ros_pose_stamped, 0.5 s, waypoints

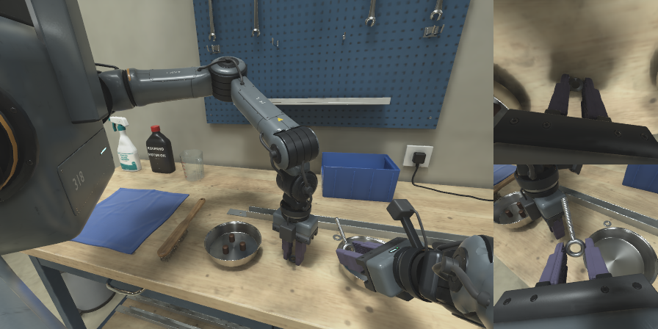R 517 -133 108, -3 86 -51, 99 9 10, 31. L 458 -12 12, 0 0 -100, 57 -82 0, 23. Base. Camera 232 -416 452, 26 89 -38, 95 -30 -5
right_pose: {position: {x: 0.5175, y: -0.1330, z: 0.1080}, orientation: {x: -0.566, y: -0.659, z: -0.365, w: 0.334}}
right_gripper: {position: 0.0307}
left_pose: {position: {x: 0.4576, y: -0.0124, z: 0.0120}, orientation: {x: 0.954, y: 0.301, z: 0.000, w: 0.000}}
left_gripper: {position: 0.0225}
base: {forward: 0.0000, left: 0.0000, turn_left: 0.000}

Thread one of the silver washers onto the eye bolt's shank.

right_pose: {position: {x: 0.5172, y: -0.1331, z: 0.1080}, orientation: {x: -0.566, y: -0.659, z: -0.365, w: 0.335}}
right_gripper: {position: 0.0014}
left_pose: {position: {x: 0.4615, y: -0.0154, z: 0.0765}, orientation: {x: 0.954, y: 0.299, z: -0.003, w: 0.032}}
left_gripper: {position: 0.0000}
base: {forward: -0.0001, left: 0.0000, turn_left: 0.000}
